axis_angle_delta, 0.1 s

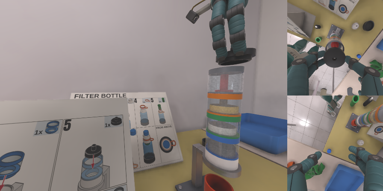R 302 -383 337, 0 0 -100, 80 60 0, 68, tips 0 -43 145, 12 42 146, -12 42 146. L 364 -212 352, -7 -6 -100, 52 -86 1, 46, tips 0 32 145, 12 -31 146, -12 -32 146. Base. Camera 196 -12 281, 99 -13 -7, -13 -99 0

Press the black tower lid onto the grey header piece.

right position: 0.0 0.0 0.0; gripper: 6.9; thumb: 0.0 0.0 0.0; index: 0.0 0.0 0.0; middle: 0.0 0.0 0.0
left position: 1.0 0.6 -1.0; rotation: 0.45 -0.67 0.60 0.1; gripper: 3.1; thumb: 0.0 -3.5 -1.4; index: 0.0 2.9 -0.9; middle: 0.0 2.9 -1.0
